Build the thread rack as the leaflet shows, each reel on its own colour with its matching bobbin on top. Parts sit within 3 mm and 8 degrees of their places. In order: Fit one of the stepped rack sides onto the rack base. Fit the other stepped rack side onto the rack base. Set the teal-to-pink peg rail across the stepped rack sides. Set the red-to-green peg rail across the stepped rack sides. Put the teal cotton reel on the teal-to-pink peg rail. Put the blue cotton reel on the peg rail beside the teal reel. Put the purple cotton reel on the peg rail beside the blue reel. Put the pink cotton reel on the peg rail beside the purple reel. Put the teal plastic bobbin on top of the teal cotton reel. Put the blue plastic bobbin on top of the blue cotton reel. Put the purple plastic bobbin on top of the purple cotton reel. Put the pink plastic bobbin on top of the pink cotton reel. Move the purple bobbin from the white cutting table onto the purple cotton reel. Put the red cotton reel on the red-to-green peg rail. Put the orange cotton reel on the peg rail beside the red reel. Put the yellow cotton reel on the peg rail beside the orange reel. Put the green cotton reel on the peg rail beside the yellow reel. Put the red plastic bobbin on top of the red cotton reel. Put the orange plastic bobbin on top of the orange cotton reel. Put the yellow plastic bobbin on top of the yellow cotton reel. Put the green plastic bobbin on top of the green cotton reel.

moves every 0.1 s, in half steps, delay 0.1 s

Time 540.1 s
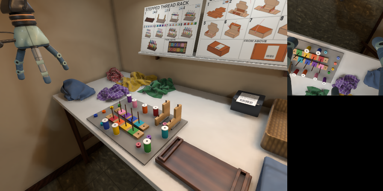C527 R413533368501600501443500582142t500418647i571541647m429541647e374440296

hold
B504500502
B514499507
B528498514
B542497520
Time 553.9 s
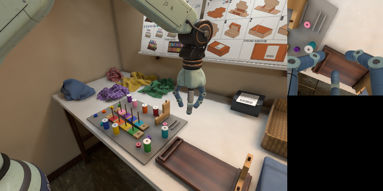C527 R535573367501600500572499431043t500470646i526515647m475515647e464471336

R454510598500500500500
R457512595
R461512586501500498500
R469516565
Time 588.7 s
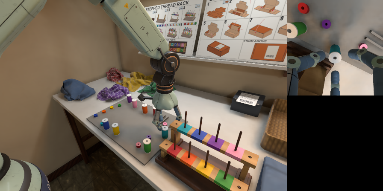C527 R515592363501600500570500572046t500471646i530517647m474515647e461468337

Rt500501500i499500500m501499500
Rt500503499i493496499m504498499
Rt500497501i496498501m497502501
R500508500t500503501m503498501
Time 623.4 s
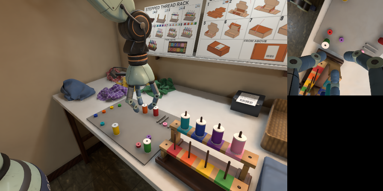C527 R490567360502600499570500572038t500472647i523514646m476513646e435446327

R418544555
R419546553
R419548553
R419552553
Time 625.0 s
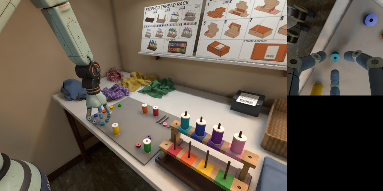C527 R441602391500600501570499572038t500472647i523514646m476513646e429460358

R502512501t500505500i496498500m504498500
R502522501
R500522500t500505500i496498500
R500518500t500505500i496498500m504498500
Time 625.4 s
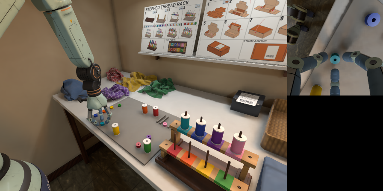C527 R441605391500600501570499572030t500477647i520512646m480512646e430463360

Rt500505500i496498500m504498500
R500502500t500505500i496498500m504498500
Rt500505500i496497500m504498500
R500498500t500505500i496497500m504498500
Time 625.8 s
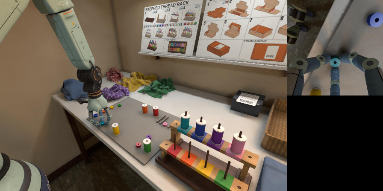C527 R441607391500600501570499572020t500483647i516510646m484509646e430464361

R503482499t500505500i496497500m504498500
R509462495t500501500i499499500m501499500
R527450484t500504498i495497497m505497497
R548446471t500507496i491495495m509494495
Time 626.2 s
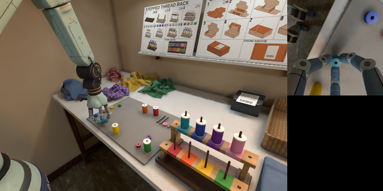C527 R444600390500600501570499572017t500485647i515509647m485509647e430459355

R567446464t500509495i488494493m511493493
R575448459i489494494m510494494
R579452457
R580452455m510494495
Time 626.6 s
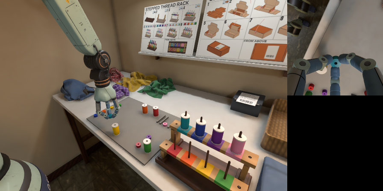C527 R460588381500600501570499572015t500486646i514508646m486508646e433452343

R580456455
R581458456
R582458454
R582458454
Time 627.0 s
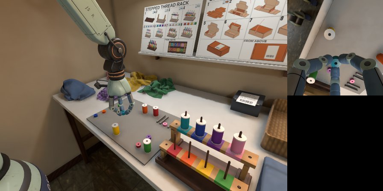C527 R477579371500600501570499572015t500486646i514508646m486508646e436449335

R580460453
R582462454
R585464453499500497500
R584466455
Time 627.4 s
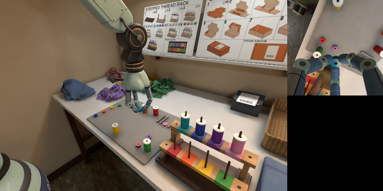C527 R495570361501600501570499572015t500486646i514508646m486508646e440449329

R585466453
R585466453
R585468453
R585470453
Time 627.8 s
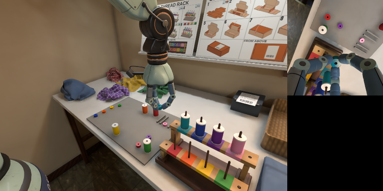C527 R514563351501600501570499572015t500486646i514508646m486508646e447451325

R576474458
R567480462
R545494474
R526506486
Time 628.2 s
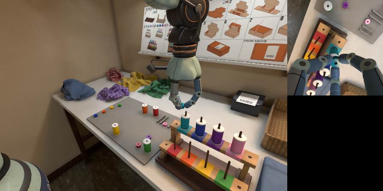C527 R528558343501600500570499572015t500486646i514508646m486508646e454455323

R511508494
R503502499i489495495
hold
hold
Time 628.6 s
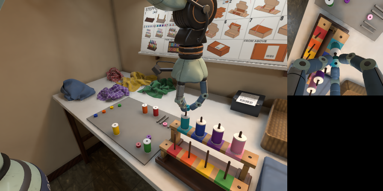C527 R529559342501600500570499572015t500486646i514508646m486508646e455456323

R500504500
R500508500
R500510500
R500510500
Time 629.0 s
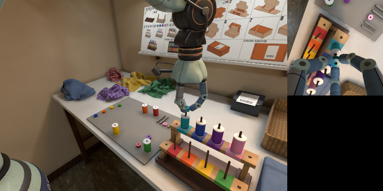C527 R529561342501600500570499572015t500486646i514508646m486508646e455456323

R500512500
R500516500
R500516500
R500514500
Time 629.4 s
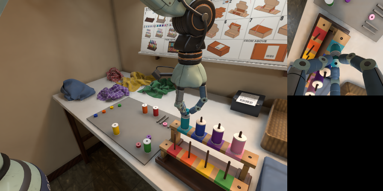C527 R529564342501600500570499572015t500486646i514508646m486508646e456458323

R500510500
R500508500
hold
hold
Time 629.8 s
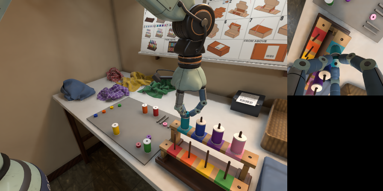C527 R529565342501600500570499572015t500486646i514508646m486508646e457458323

hold
Rt500503498i494497497m505497497
R500500500500502500500t500499500i499500500m501500500
R502498501t500498500i502501500m498501500
R502494501t500496500i504502500m497502500
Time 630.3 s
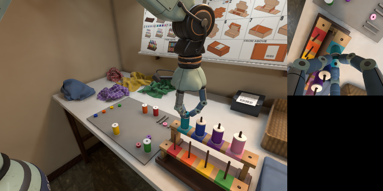C527 R529565342501600500570499571017t500485646i514509646m485509646e457458323

R499482502t500490500i508505500m492505500
R493470506t500490500
R474472519t500493500i505503500m495503500
R452482533
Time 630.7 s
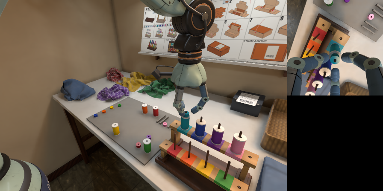C527 R529562343501600500570499571032t500476646i520512646m479512646e455457323

R433492547
R418502555
R415508558
R415512558
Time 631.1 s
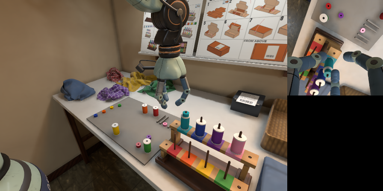C527 R513560354502600500570499571036t500474646i522513646m477513646e444450326

R415514556
R413516557
R415518558
R415522558
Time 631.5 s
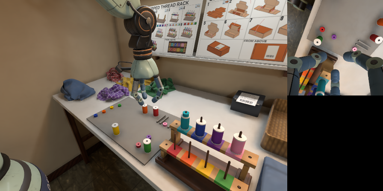C527 R494563366502600500570499571036t500474646i522513646m477513646e435447329

R415526556
R418528555
R417530557501498503500
R417534557
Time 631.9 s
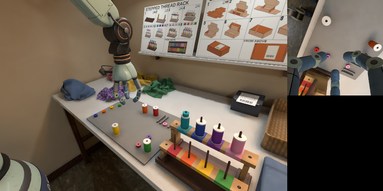C527 R476569378502600500570499571036t500474646i522513646m477513646e431447334

R418536555
R419538553
R419540553
R419542553
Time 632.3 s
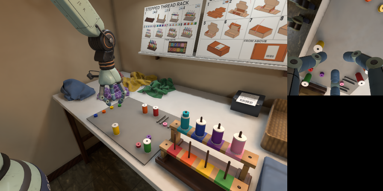C527 R458577390501600500570499572036t500474646i522513646m477513646e427449343

R422546552
R423546553
R424546551
R427548550
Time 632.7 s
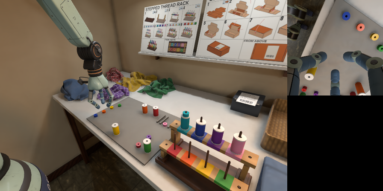C527 R441587402501600500570499572036t500474646i522513646m477513646e424455354

R434550545
R443552538
R469546521
R485540509
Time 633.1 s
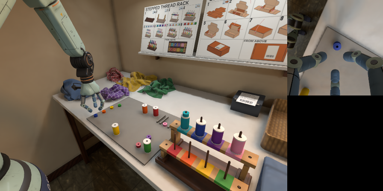C527 R427598410501600500570499572036t500474646i522513646m477513646e420463365

R497524501
R500508500
hold
hold
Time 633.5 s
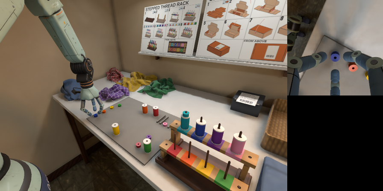C527 R426602411500600501570499572036t500474646i522513646m477513646e420465366

R500512500t500504500i496498500m503498500
R500522500
R502522501t500504500i496498500m503498500
R502516501t500504500i496497500m503498500
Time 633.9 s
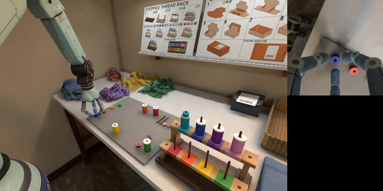C527 R426605411500600501570499572029t500478646i519511646m480512646e421467368

Rt500504500i496497500m503498500
Rt500504500i496497500m503498500
R500500500t500504500i496498500m504498500
R501498498t500504500i496498500
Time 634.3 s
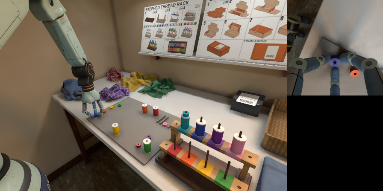C527 R426606411500600501570499572020t500482646i515509647m483510646e421468369

R503482497t500504500i496498500m504498500
R510462493t500500501i499499500m500500501
R530448478t500502499i496497498m504497498
R554442463t500506497i491495495m508495495
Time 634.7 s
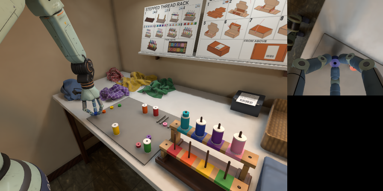C527 R429600409500600501570499572017t500483647i513508647m484509647e421463364

R571442451t500509495i489494493m511493493
R577446445t500508496m510494495
R578448443i491495495
R583448443
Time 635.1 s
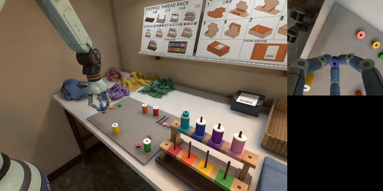C527 R446588398500600501570499572015t500485646i512507646m485508646e427454351

R583450443
R584452441
R583456443
R585458444
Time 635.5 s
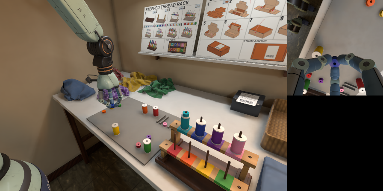C527 R464577385500600501570499572015t500485646i512507646m485508646e430449339

R585460442
R586460440
R586464440
R587466438
